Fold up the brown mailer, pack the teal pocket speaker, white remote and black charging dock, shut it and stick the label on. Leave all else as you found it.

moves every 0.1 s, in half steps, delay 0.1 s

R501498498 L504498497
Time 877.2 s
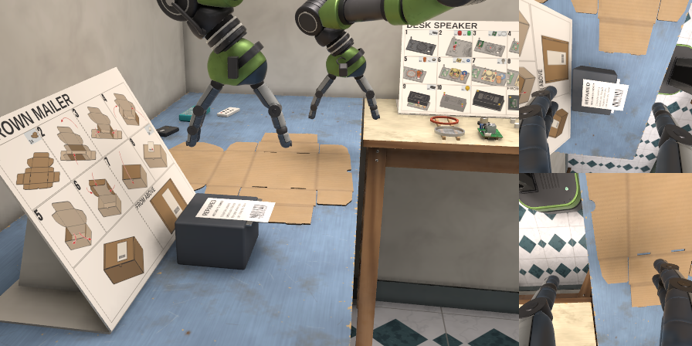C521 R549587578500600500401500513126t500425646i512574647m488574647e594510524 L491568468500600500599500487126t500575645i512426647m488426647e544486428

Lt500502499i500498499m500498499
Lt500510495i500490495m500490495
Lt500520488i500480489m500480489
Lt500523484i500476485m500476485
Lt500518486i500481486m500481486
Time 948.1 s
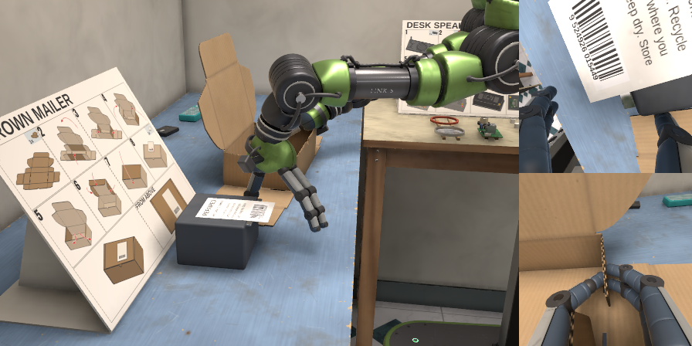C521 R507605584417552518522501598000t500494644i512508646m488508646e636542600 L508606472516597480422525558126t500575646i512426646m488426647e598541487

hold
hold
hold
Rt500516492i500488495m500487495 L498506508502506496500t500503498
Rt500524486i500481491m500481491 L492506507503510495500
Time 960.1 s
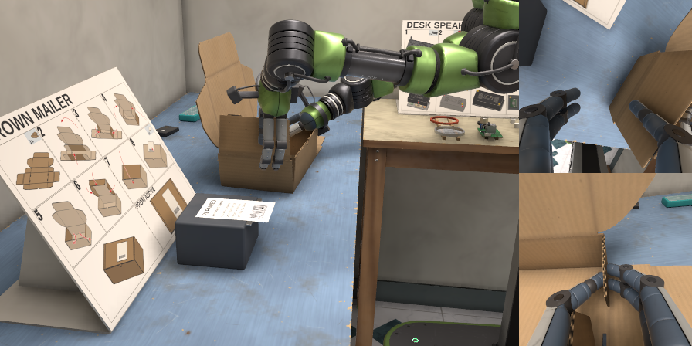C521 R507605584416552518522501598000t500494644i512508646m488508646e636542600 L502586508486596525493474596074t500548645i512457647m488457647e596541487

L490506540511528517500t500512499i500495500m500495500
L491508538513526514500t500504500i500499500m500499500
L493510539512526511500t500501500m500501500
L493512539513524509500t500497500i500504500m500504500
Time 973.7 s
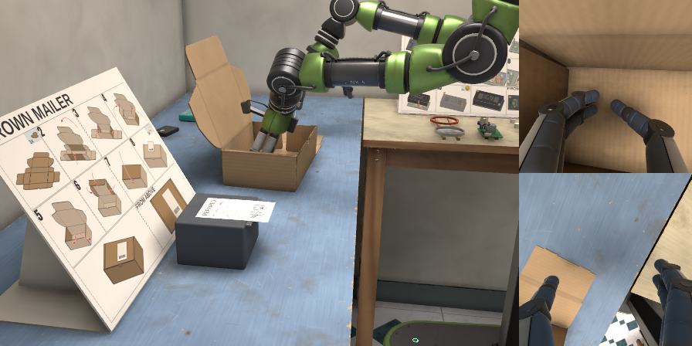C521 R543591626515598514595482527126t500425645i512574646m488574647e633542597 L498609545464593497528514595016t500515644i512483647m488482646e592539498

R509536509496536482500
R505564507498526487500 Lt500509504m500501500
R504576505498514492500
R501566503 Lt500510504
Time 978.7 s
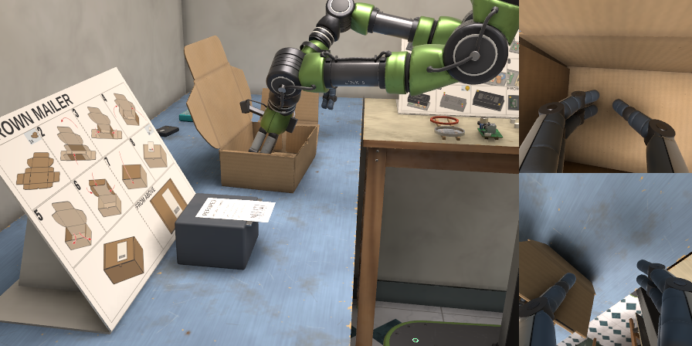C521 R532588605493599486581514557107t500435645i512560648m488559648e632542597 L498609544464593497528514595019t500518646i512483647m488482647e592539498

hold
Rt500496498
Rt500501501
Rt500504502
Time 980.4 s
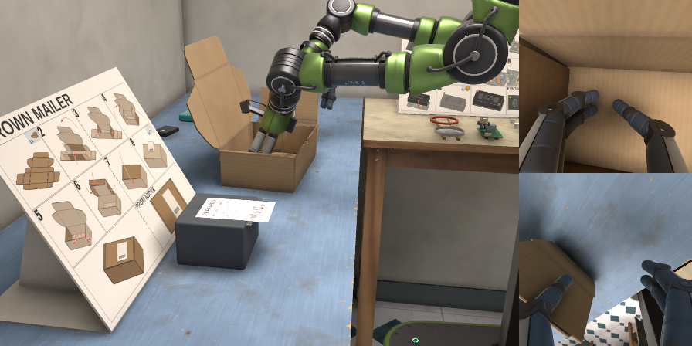C521 R530587601488598488575517563075t500456647i512549649m488548648e633542597 L498609544464593497528514595019t500518646i512483647m488482647e592539498

R476496464505474521500t500517498i500484499m500484499
R473500465503472524500t500484498i500509498m500509498
R471502469503468524500t500485499i500501499m500501499
R471502469500468525500t500483498i500506499m500507499
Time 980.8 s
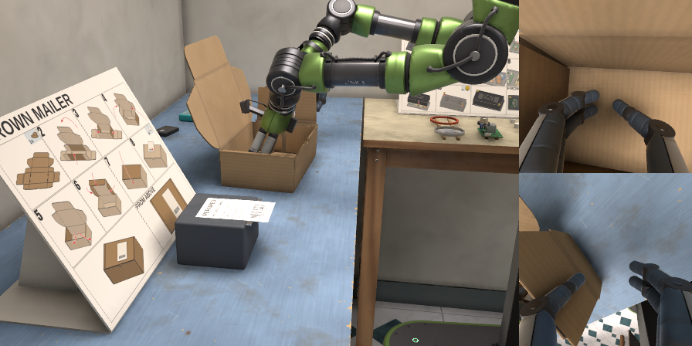C521 R526587596478597487563524574076t500453646i512546648m488545647e633542597 L498609544464593497528514595019t500518646i512483647m488482647e592539498

R470502471501468523500t500490498i500502499m500503499
R473504470499470522500
R475508471497472519500t500497500i500500499m500500499
R477512472496474516500t500504501i500497500m500497500
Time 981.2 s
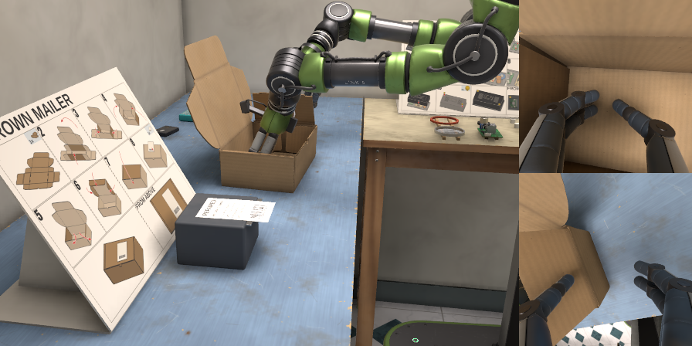C521 R521587591468593482544531584081t500448645i512547646m488547646e631542598 L498609544463593497528514595019t500518646i512483647m488482647e592539498

R477514472495476513500t500512501i500492500m500491500
R478516470495476513500t500520499i500485500m500485500
R478516470495476513500t500527496i500479498m500478498
R483518473496480512500t500499500i500501500m500501500
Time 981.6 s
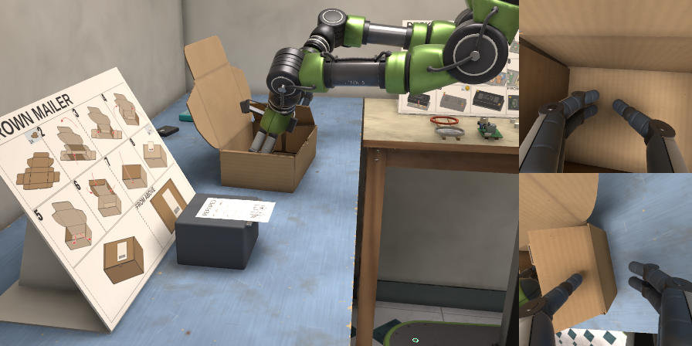C521 R517588587464590476532536588047t500469644i512533646m488533646e627542599 L498609544463593497528514595019t500518646i512483647m488482647e592539498

R485518476495486509500t500494502i500502501m500503501
R489518478t500484503i500507501m500508501
R491518479500498504500t500491502i500499500m500500501
R493516478500502504500t500494501i500499500m500499500
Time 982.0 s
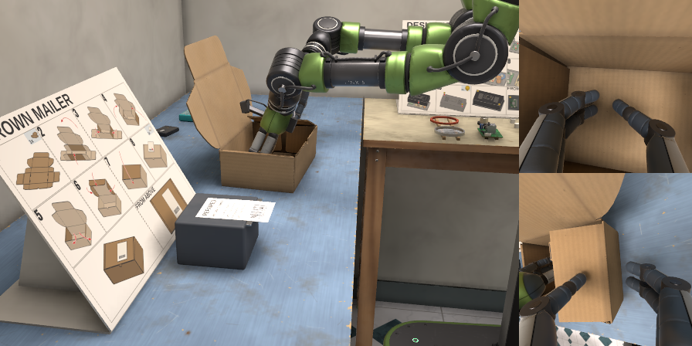C521 R515591583461588472525539589058t500461646i512536647m488536647e626543599 L498609544464593497528514595019t500518646i512483647m488482647e592539498

R495516479t500498500i500498500
R495516479503504504500t500504500i500497500m500497500
R496516482507502504500m500497500
R498518483518502500500t500505500
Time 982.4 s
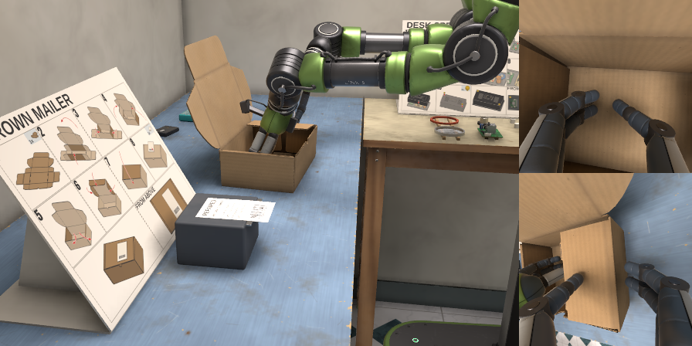C521 R515593579459587474525538589054t500463646i512533647m488534647e627543599 L498609544464593497528514595019t500518646i512483647m488482647e592539498

R501518485531502496500t500502499i500498499m500498499
R505520487542502493500t500509498i500492499m500492499
R508522489548502494500t500516496i500486497m500487497
R514528491548502496500t500523493i500482495m500481495
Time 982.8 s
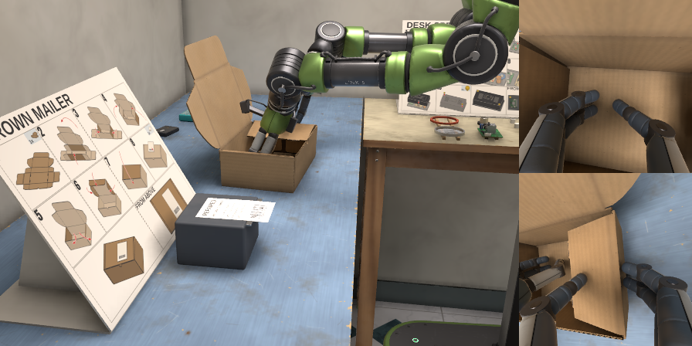C521 R515597578461592496527516595037t500474644i512527646m488528646e627542599 L498609544464593497528514595019t500518646i512483647m488482647e592539498

R517530493544502498500t500524491i500480494m500478494
R519530494536500501500t500516494i500481494
R516526495529500502500t500512497i500478494m500478494
R515522497519500503500t500506499 Lt500523504
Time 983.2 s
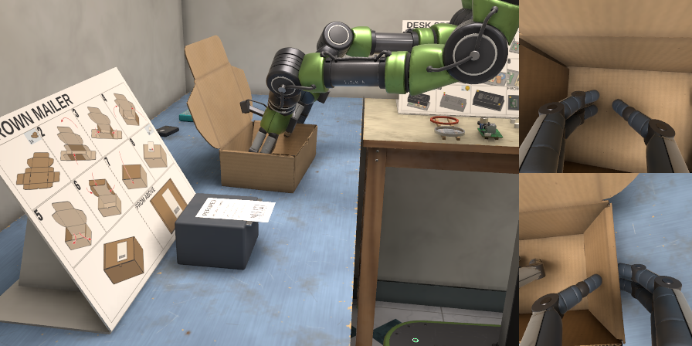C521 R517600578460591514528497596015t500488639i512521644m488521644e629542599 L498609544464593497528514595018t500518645i512483647m488482647e592539498

R517522498512500502500t500506499i500485496m500485496
R514520499504498505500t500506498i500486496
R515520501500498504500m500487496 Lt500524504
R514520503493500505500t500509497i500484495m500485495
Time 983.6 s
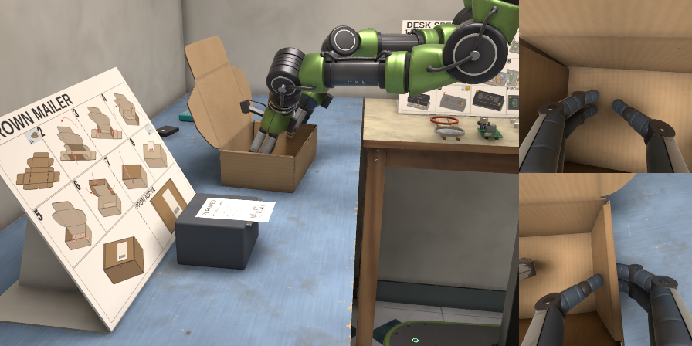C521 R518600579456588518527493596012t500489639i512519644m488518644e631542600 L498609544464593497528514595019t500518645i512483647m488482647e592539498

R514520508486500504500t500509496i500484494
R513520509486500501500t500514494i500479493m500480493
hold
Rm500482494
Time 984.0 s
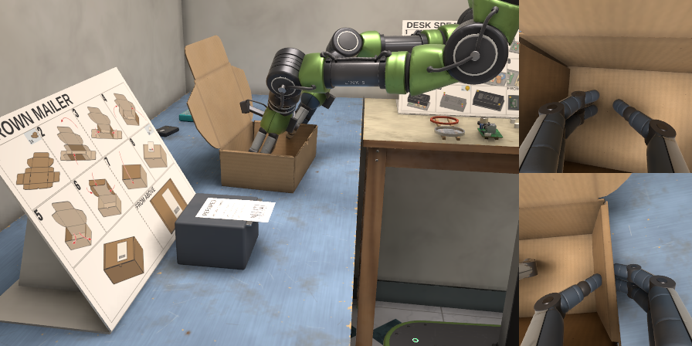C521 R518600579454588513527500596011t500488640i512516645m488516644e633542600 L498609544464593498528514595019t500519645i512483647m488482647e592539498

R511520506
Lt500522504
hold
hold
R511522506485500499500
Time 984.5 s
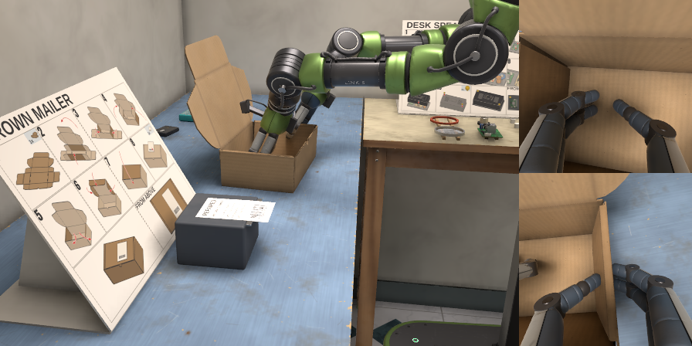C521 R518600580454588513527500596011t500487640i512515645m488515644e633542600 L498609544463593498528513595019t500519645i512483647m488482647e592539498

R512522507469500504500
R513522509458500507500
R513522509452500509500 Lt500521504
R511522508451500510500
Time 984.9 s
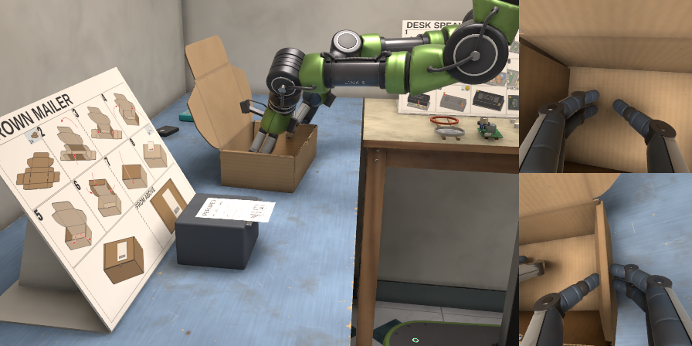C521 R518600580449586494526523594012t500484642i512512644m488514644e636542599 L498609544463593497528514595019t500519645i512483647m488482647e592539498

R510522507454500510500
R509520505465500506500
hold
Rt500522489i500488495
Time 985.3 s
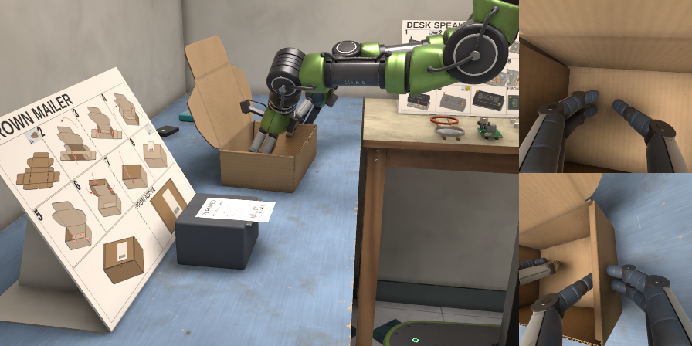C521 R519601581445581480525539589013t500482643i512510643m488514644e636542598 L498609544463593497528514595019t500519645i512483647m488482647e592539498

hold
hold
R506518497499500497500
R507518495510500494500
R506516494525500491500
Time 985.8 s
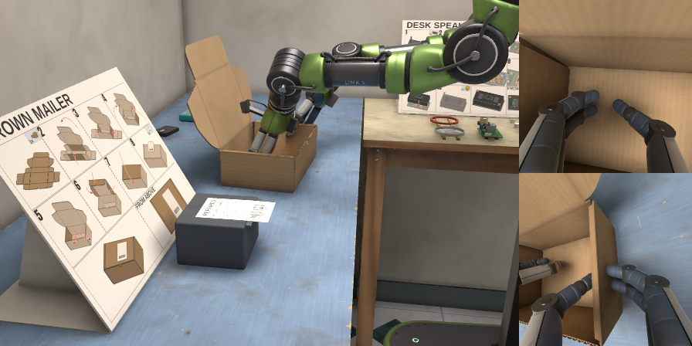C521 R519601581445582483525536590013t500482643i512510643m488514644e637542598 L498609544463593497528514595019t500519645i512483647m488482647e592539498

R505516491537500486500
R505516491542500484500
R506516494544500485500
R506516494544500485500
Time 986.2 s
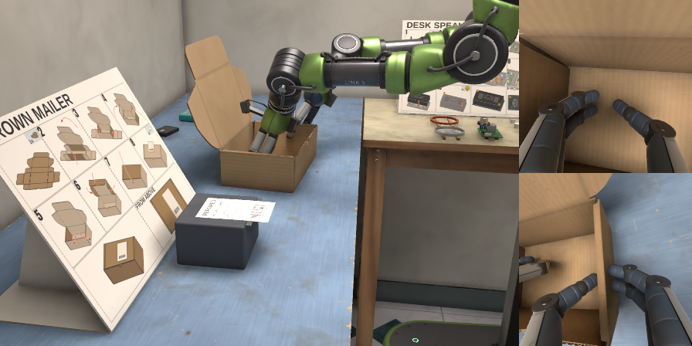C521 R519601580451587500527515595012t500485641i512512644m488514644e636542599 L498609544463593497528514595019t500519645i512483647m488482647e592539498

R506516497532500487500
R507516499518500492500t500518492m500484493 Lt500521504
Rt500517494i500483493m500483493
hold
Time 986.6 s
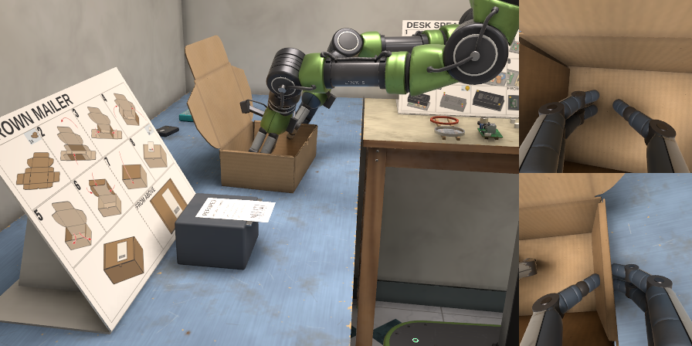C521 R519601580454588513528501596011t500486640i512514645m488515645e634542600 L498609544464593498528514595019t500519645i512483647m488482647e592540498

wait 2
R507512504t500509497i500491497m500491497
R507506504t500500499i500499500m500499500 Lt500520504
R507504504t500499500i500501500m500501500
R506506501
R501510494508500498500t500501500i500501500m500501500
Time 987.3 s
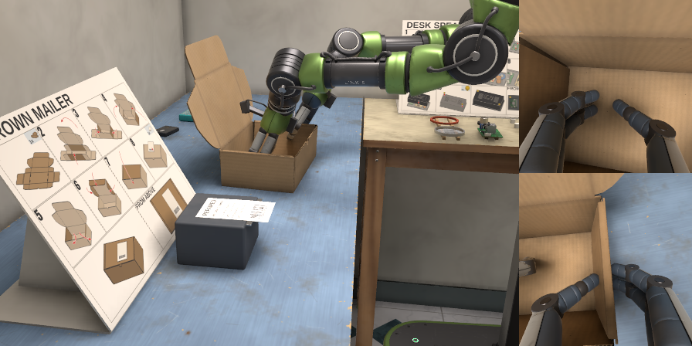C521 R519601580455588513528500596015t500483641i512516645m488516645e634542600 L498609544464593498528513595019t500519645i512483647m488482647e592540498

R499518488516500495500
R495528488526500494500t500499500i500502500m500502500
R495532488530500491500t500501499i500499499m500500499
R495526493523500494500 Lt500520505
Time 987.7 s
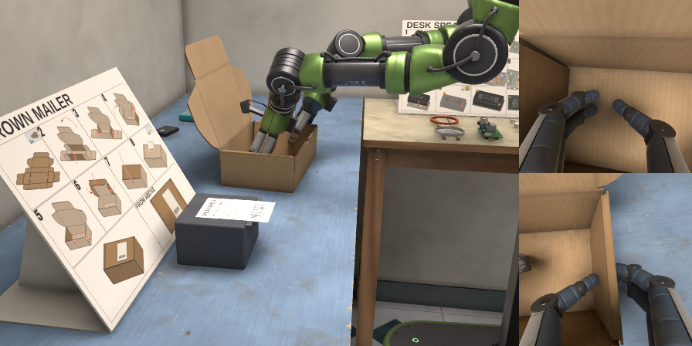C521 R519604578458588523528488595020t500482641i512520646m488519646e631542600 L498609544463593497528514595019t500519645i512483647m488482647e592539498

R498516499515500497500t500495504i500499500m500499500
R500508504508500498500t500502502i500491498m500492498
Rt500512497i500483495m500485496
R501504507498500499500t500524489i500478492m500480493 Lt500521504
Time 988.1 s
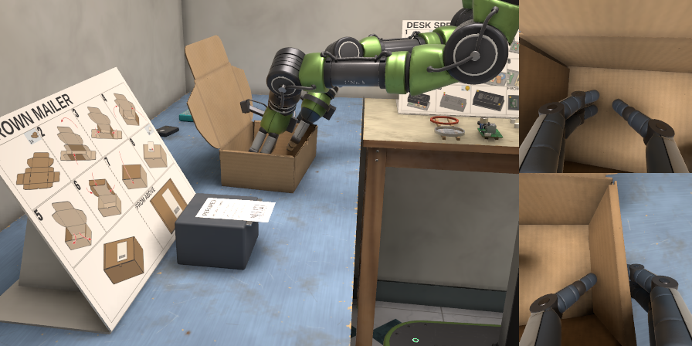C521 R519606578459586530527481594022t500480644i512520646m488518646e629542600 L498609544464593498528514595018t500518646i512483647m488482647e592539498

R501504507495500502500
R502502508492500502500t500524489i500478492m500481493
R503500506487498502500i500479492m500481493
R503500506482498504500t500517492i500479492m500481493
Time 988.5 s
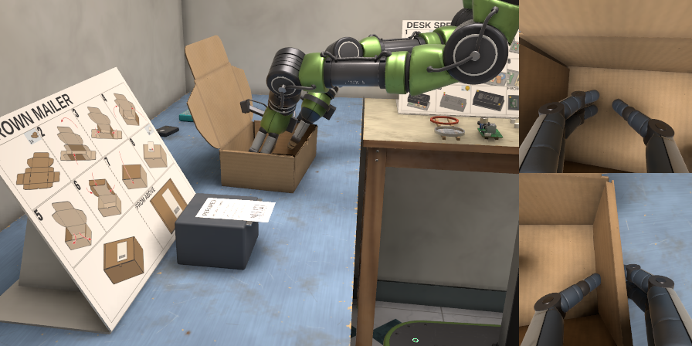C521 R519606580458587528528483595004t500492639i512514645m488512644e630542600 L498609544464593497528514595018t500518646i512483647m488482647e592540498

R503498506477500506500t500513494i500479491m500481492
R503500506472500506500i500480492
R503500506469500506500t500515493m500482492 Lt500521503
R501500503480500503500t500516492
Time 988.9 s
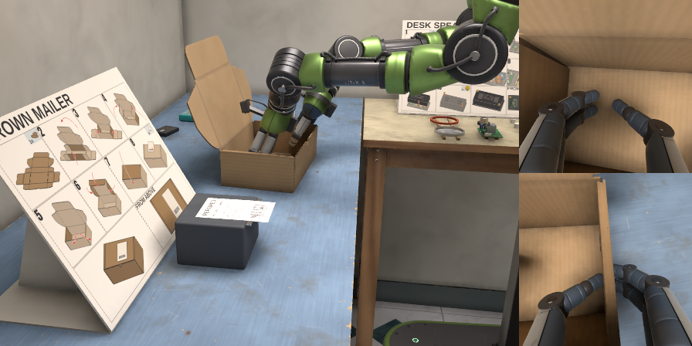C521 R520606580456588517527496596003t500491641i512511645m488511644e633542600 L498609544464593498528514595018t500518646i512483647m488482647e592539498

R498500499493500501500
R497502496503500499500t500517491i500484493m500483493 Lt500521504
R497502496503500499500
hold
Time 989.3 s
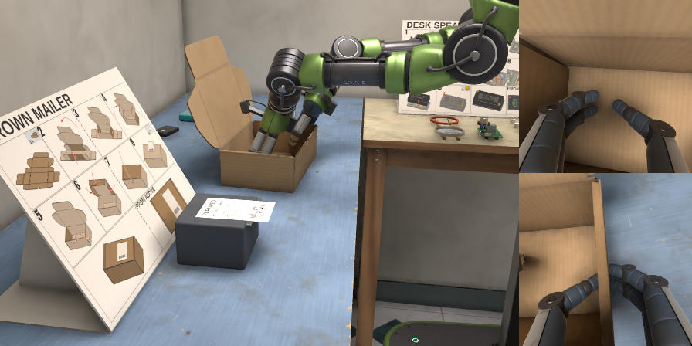C521 R520605580455588513527500596003t500490641i512511645m488511645e634542600 L498609544464593497528514595018t500518645i512483647m488482647e592539498

R498502499
Lt500522504
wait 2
L506508501t500526504i500496500m500496500
L506494501t500527503
L506470501t500526503m500497500
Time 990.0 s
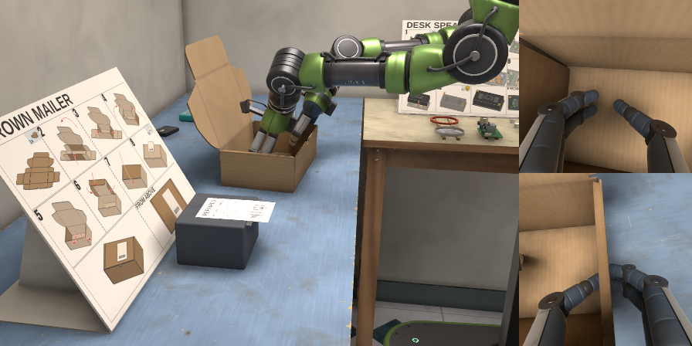C521 R520605580455588513527499596003t500490641i512511645m488511645e634542600 L498608544464593497528514595029t500527647i512481647m488480647e592540498

L506450501501500498500
L503432499512496495500t500502500
L504426500525492491500t500484498
L505428498534490487500t500480497
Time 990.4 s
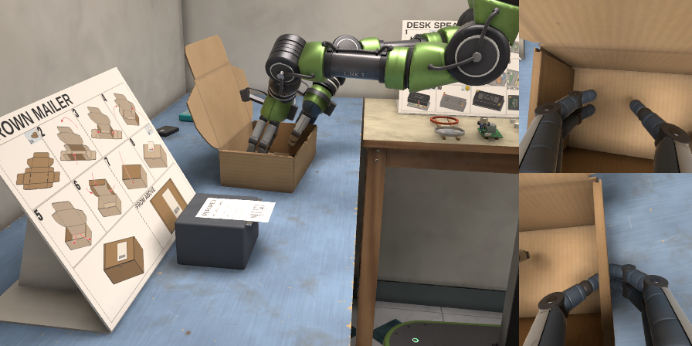C521 R519605580455589513527499596003t500490641i512511645m488511645e634542600 L499599544467594501527508596042t500538648i512479647m488479647e593540497

L505430498540490485500t500484498
L504432497542490484500
L503434499542490484500t500497499
L504436505542490484500
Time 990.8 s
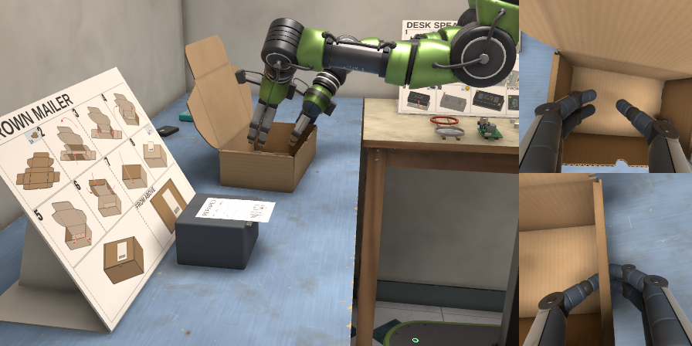C521 R519605580455589513527499596003t500490641i512511645m488511645e634542600 L499587545475594524520481596026t500523646i512479647m488479647e594540494

L505442512542490484500
L506460535542490484500
Rt500518490 L507478558542490484500
L507492576542490484500
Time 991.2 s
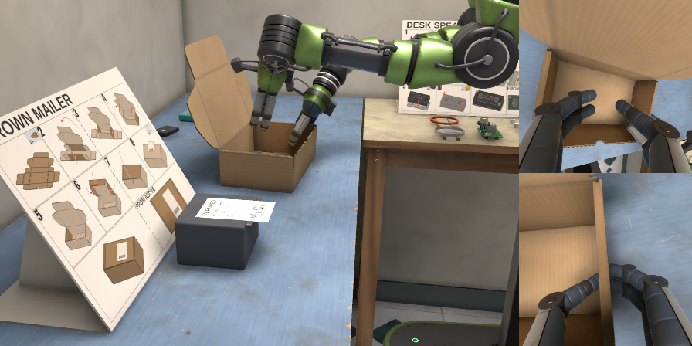C521 R519605580455589513527499596003t500490641i512511645m488511645e634542600 L500580551482588544512457590026t500523645i512479647m488479647e593540493

L508498583542490484500
L509498584542490484500
L509498584542490484500
L510498587542488484500
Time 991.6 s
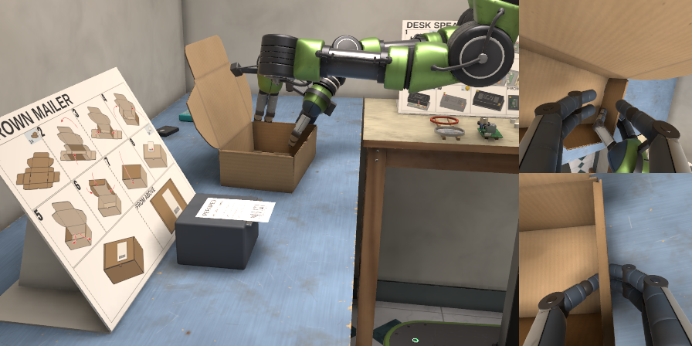C521 R519605580455589513527499596003t500490641i512511645m488511645e634542600 L502580564487578561503439579026t500523645i512479647m488479647e592540495

L509502586542488484500
L511508590537490486500
L511516590531492489500
L510520583
